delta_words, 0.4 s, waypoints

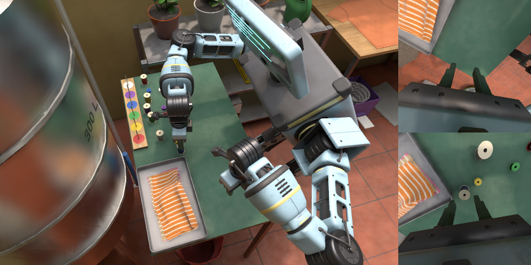R -67 898 578, 0 100 1, -2 -1 100, 43. L 118 818 352, 0 100 0, 80 0 60, 40. Base. Camera 983, 0 82 57, 100 0 0

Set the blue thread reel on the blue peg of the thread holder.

R left 1 down 50 tipaway 0 L right 0 tipaway 0 B500500500
